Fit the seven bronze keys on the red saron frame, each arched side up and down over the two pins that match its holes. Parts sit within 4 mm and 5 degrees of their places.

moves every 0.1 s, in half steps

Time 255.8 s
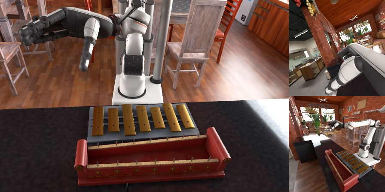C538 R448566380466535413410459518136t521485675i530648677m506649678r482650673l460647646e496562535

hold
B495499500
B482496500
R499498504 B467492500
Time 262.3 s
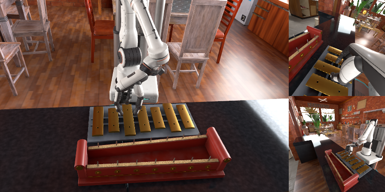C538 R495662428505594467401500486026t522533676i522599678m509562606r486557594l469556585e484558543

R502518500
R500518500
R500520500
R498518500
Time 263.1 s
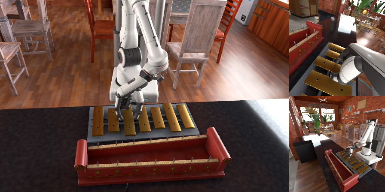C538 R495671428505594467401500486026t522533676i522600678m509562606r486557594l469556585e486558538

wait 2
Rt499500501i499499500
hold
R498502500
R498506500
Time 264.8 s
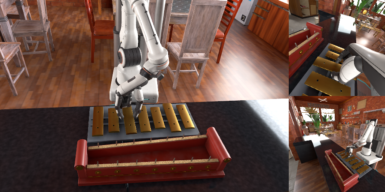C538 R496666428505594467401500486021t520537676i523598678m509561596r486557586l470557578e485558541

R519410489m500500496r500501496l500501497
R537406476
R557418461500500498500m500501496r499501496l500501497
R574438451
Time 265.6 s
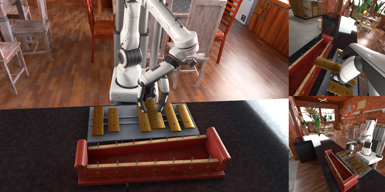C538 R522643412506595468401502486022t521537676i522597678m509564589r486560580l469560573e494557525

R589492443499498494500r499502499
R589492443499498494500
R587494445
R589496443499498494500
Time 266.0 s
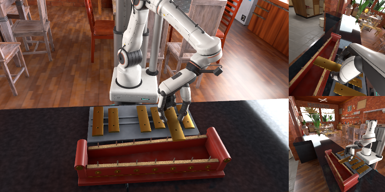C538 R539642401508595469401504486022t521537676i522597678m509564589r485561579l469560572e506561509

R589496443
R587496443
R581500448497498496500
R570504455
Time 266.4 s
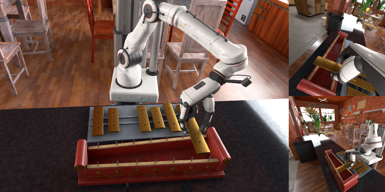C538 R561644387510595470401506486022t521537676i522597678m509564589r485561579l469560572e520570495

R554506466
R535506477
R515502490
hold
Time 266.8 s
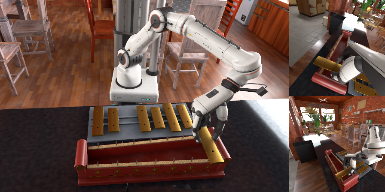C538 R570646381510595469401506486022t521537676i522597678m509564589r485561579l469560572e527576488

hold
R496492503498500498500
hold
R496494503
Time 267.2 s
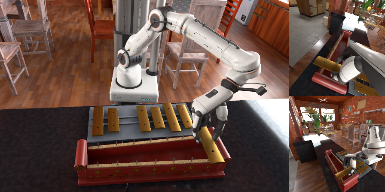C538 R570646381511594468401507485022t521537676i522597678m509564589r485561579l469560572e526576489

hold
hold
R496492503
R496490503
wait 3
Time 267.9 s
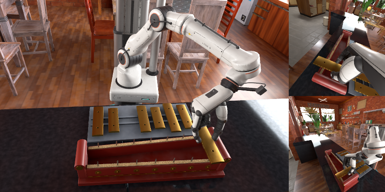C538 R570646381511594468401507485022t521537676i522597678m509564589r485561579l469560572e526576489

R499506504
R499518504498502500500
R499520504
R498510502498500498500
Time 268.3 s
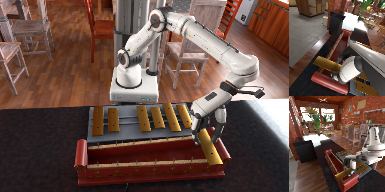C538 R570650381511594467401506486022t521537676i522597678m509564589r485561579l469560572e527576489

R496508503499500496500
R494508503501500494500
R494510503502500488500
R494508503502498484500
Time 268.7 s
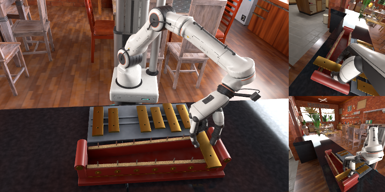C538 R570654381515594468402512486022t521537676i522598678m509564589r485561579l469560572e525575489

R494504503502498484500
R494504503502500486500
R496504503501500490500
R496504503501500494500
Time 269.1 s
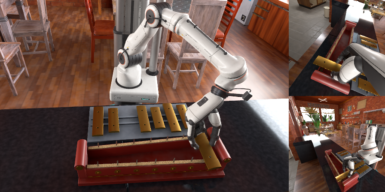C538 R570655381525592469403522486022t522537676i522598678m509564589r485561579l469560572e521572491

hold
hold
hold
R498502502t502517496i502483496
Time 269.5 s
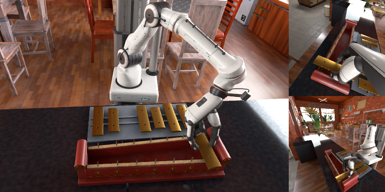C538 R570655381527591469404523486022t522537676i522597678m509564589r485561579l469560572e521572491

R496500501t499500500i500499500
R494494501t500499500i500501500
R494486501t500499500i500502500
R494466503t500500499i500502500
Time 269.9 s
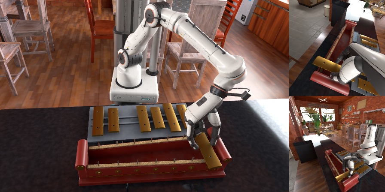C538 R569654381526592469404523486026t522534677i522599678m509564589r485561579l469560572e521572491

R493446507
R478444527t500498500i500499500m500498506r500497504l501497503
R461454550500500502500t500499500i499500500m500497510r501496505l500498504
R447470568499500506500m500498512r500497509l501497508
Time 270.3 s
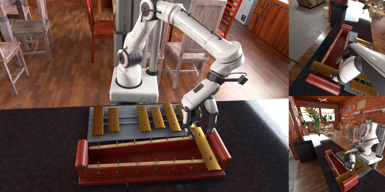C538 R563643388526592469404522486025t522534676i521599678m509561596r486558584l469558576e516567497

R442486577499500510500m500500509r500500506l501499505
R441496581500500512500m500501506r500500504
R441498583502500514500m500500503r500500503l500500502
R439502584502502516500m500500503r500500503l500500502
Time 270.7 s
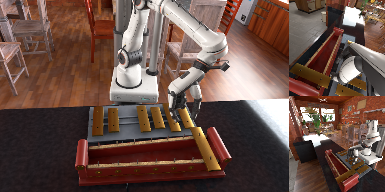C538 R550642406518593468402514485025t522534676i521600678m509561604r486558590l469556581e506560512

R441506581500502516500r500500503l500500502
R441514581500500514500r500500503l501500502
R441520579502500514500l501500502
R444532575502502514500
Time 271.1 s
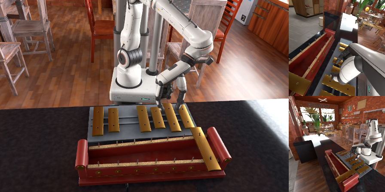C538 R539645421510594468401505485025t522534676i521600678m509561605r486558593l470556583e496558524

R450546570502502512500l500499501
R459562554
R469570539
R485562520502500502500
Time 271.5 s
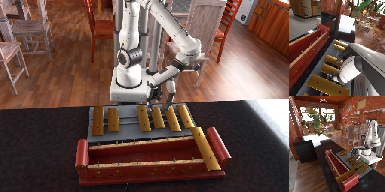C538 R530659433505594467401500486025t522534676i521600678m509561605r486558593l469555584e491557529

R493548509
R498524502
R498506500
R498498500
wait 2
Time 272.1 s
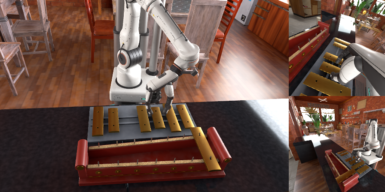C538 R529664433505595468401500486025t522534676i521600678m509561605r486558593l469555584e492557528

hold
R500500500
hold
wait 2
R498510500
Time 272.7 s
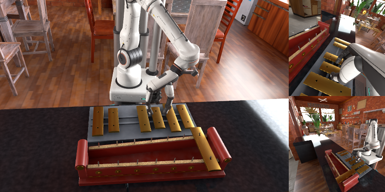C538 R530664433505595468401500486025t522534676i521600678m509561605r486558593l469555584e493557528

R500520500
R500522500
R498518500
R498518502
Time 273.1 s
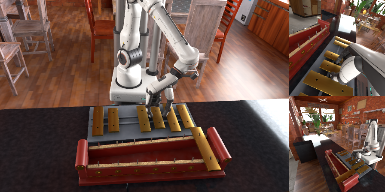C538 R530668433504595468401500486025t522534676i521600678m509561605r486558593l469555584e494557526

R498518502
R498514500
R498508500
R498504500
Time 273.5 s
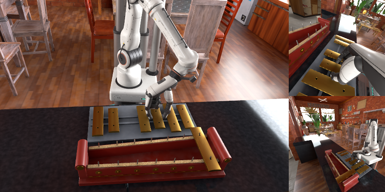C538 R530671433504595468401500486025t522534676i521600678m509561605r486558593l469555584e496557525

hold
Rt499500501
hold
Rt500504500i501495499
Rt501517496i502483496m500500497r500500497l501501498
Rt503529492i504472492m500499495r500500496l501501496
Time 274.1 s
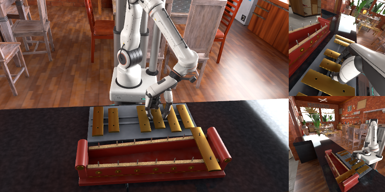C538 R530672433505595468401500486023t522535677i522597677m509561604r486558592l470556583e496558524

Rt503532490i504469490r500500496
R498498500t503533490i505468490m500500495r500500496l501501496
R498486500m500500495r500500496l501501497
R498470500r500501496l501501497
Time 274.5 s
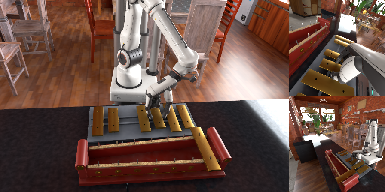C538 R530671433504595468401500486021t521536676i523597678m509561597r486558587l470557578e496558525

R498446498m500500496r500501496l500501497
R493426495m500500496r500501496l500501497
R481416481
R466416462t505533490i503468490m500501497r499501496l500501497
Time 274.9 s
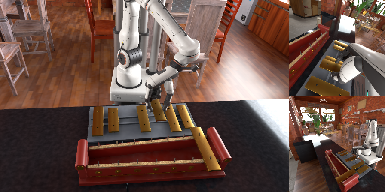C538 R527655430505595469401500485021t521536676i523597678m509561593r486559583l470558575e491557530

R449430443498500502500
R440444432499500504500m500502498r499502498
R435460427
R430468423497500505500m500502498r500502499l500500499
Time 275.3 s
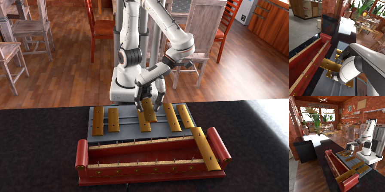C538 R516646417504595469401499485022t522536677i522596678m509563590r486560580l469559573e490557530

R430480423
R432484421497502505500
R430488421497502507500
R430492421
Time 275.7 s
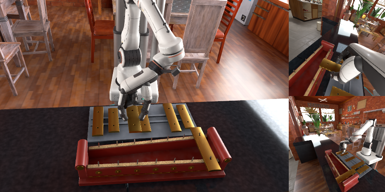C538 R499643398501595469401496485023t522536677i522596678m509564589r486561580l469559572e493558522

R430494421497500505500
R430496421495500505500
R432498421
R432498423497500505500
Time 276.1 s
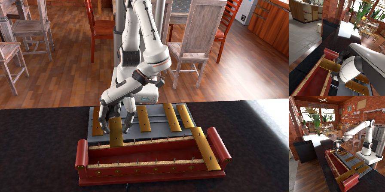C538 R486643383500595469401495485023t522536677i522596678m509564589r486561580l469559572e495559511

R435500429
R444506437
R459510451
R473514470
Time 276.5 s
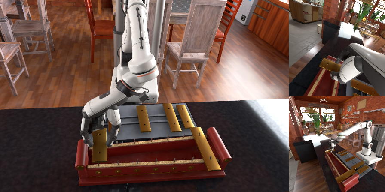C538 R473645368499595469401494485023t522536677i522596678m509564589r486561580l469559572e494563499

R488508488
R497500496
hold
hold
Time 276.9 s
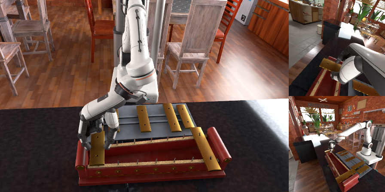C538 R472646367498595468401493485023t522536677i522596678m509564589r486561580l469559572e494563497

hold
hold
R501494504
hold
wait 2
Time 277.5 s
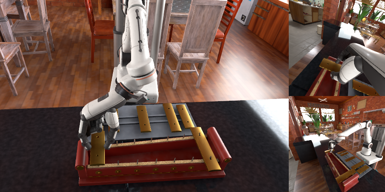C538 R472646367498595468401493485023t522536677i522596678m509564589r486561580l469559572e494563498

R502504500500500502500
R504514499
R504516499500502502500
R500512502
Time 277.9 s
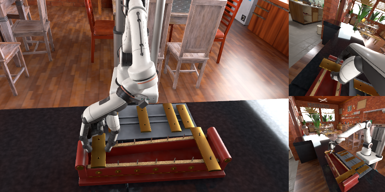C538 R473650367497595468401492486023t522536677i522596678m509564589r486561580l469559572e494564496

R500510502500500502500
R500510502499500504500
R503512504498500512500
R503516504497500519500
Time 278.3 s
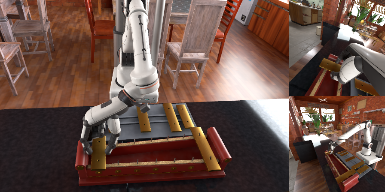C538 R473653367492594467402487486023t522536677i522596678m509564589r486561580l469559572e495565494

R505516503497500519500
R502514502498500512500
R502506502499500506500
hold
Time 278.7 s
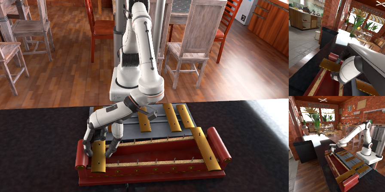C538 R473656366483592466404477486023t522536677i522596678m509564589r486561580l469559572e497566492

hold
hold
R500498502t503517496i502484496
Rt500501500i500500501
R503492504t500499500i500501500
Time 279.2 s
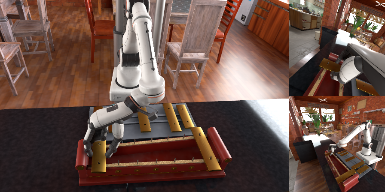C538 R473656366483592466404477486024t522536677i522597678m509564589r486561580l469559572e497566492

R503484504t500498500i500501500
R502464502t500498500i500501499
R505448507t500498500i500501500m500499502r500499501l500499501
R529446530i500501500m500499507r500496504l501498505
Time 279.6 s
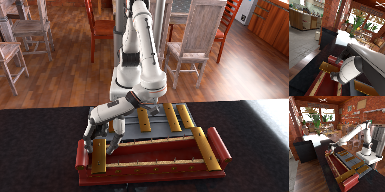C538 R474649367483592466404477486027t522533677i522599678m509564589r486561580l468559572e497565495

R554456555m500497510r500497509
R571472571502500498500m500498511r500498509l501498508
R576486576501500494500m500500503r500500504l501499505
R578496576501500492500m500500503r500500503l500500504
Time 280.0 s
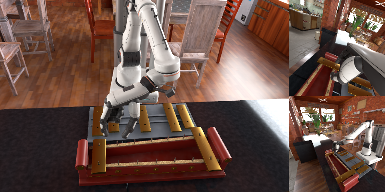C538 R488643380485593465403479486026t522533677i522600678m509561601r486557589l469556580e498561506

R578498578503500492500m499500503r500500503l500500502
R578500578505500489500t499500500m499500503l500500502
R578500578504500487500m500500503r500500503l501500502
R576502576504500487500m500501503l501500502
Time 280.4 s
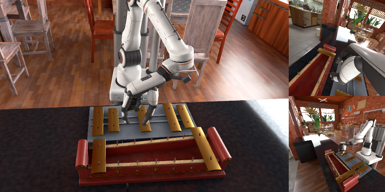C538 R506642397491594466402485486026t521533677i522600678m509561603r486557592l469556583e497559516

R576506576504500487500l501499501
R576508576502498488500r500500501l500499501
R578510578502498488500
R576514578505500489500
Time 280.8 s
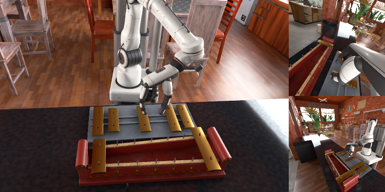C538 R523644413498594466401493486027t521533677i522600678m509562605r486557594l469555584e495558523

R575520574505500489500
R575530574505500491500
R571538571503500492500
R563554562
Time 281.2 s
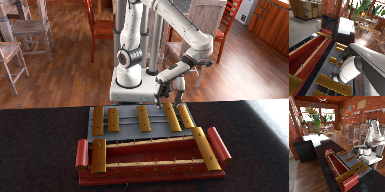C538 R538648427503594467401498486027t521533677i522600678m509562605r486557594l469555585e496558525

R549566547
R528566528
R508552511504498497500
R499530504
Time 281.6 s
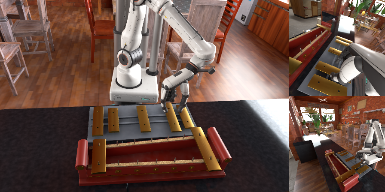C538 R547663436504594467401499486027t521533677i522600678m509562605r486557594l469555585e501558521

hold
hold
hold
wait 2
R498500498
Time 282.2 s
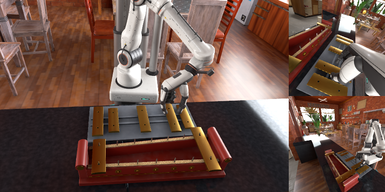C538 R547664436505595468401500486027t521533677i522600678m509562605r486557594l469555585e501558521

hold
hold
R496498501
hold
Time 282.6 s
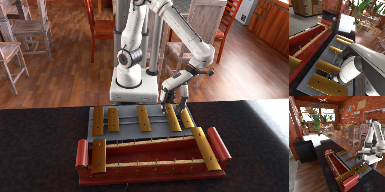C538 R547664436505595468401500486027t521533677i522600678m509562605r486557594l469555585e502558521

hold
R500510502
R501520504
R501522504
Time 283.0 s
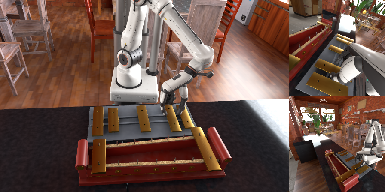C538 R547667436505595468401500486027t521533677i522600678m509562605r486557594l469555585e502558521

R498518500
R498518500
R498516500
R498512500
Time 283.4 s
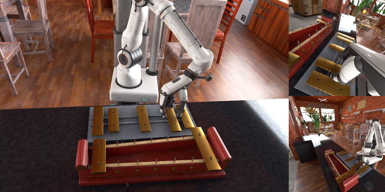C538 R547671436505595468401500486026t521533677i522600678m509562605r486557594l469555585e504559519

R498510500
hold
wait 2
Ri499494500
hold
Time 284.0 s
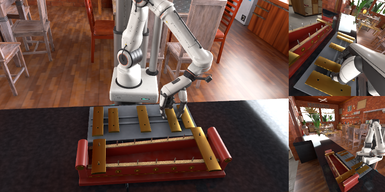C538 R547672436505595468401500486026t521533677i522600678m509562605r486557594l469555585e505559519

Ri500498500
Rt501513498i502488497m500500498r500500498l501500498
Rt502525494i503476493m500499495r500500496l501501496
Rt503534490i505467489r500500496
R498494500m500500495r500500496l501501496
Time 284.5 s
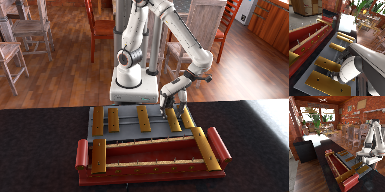C538 R547672436505595468401500486022t521536676i522597678m509561601r486557590l470556581e505559519

R498482500t503533490i505466488m500500495r500500496l501501497
R498462500r500500496l501501497
R498440500m500500496r500501496l500501497
R499424490i505467489m500500496r500501496l500501497
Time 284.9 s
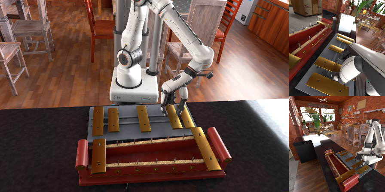C538 R547666436505595469401500486022t520536676i521596678m509561596r486557586l470557577e502558521

R502408475
R504410455m500501496r499501496l500501497
R507422434
R508444418
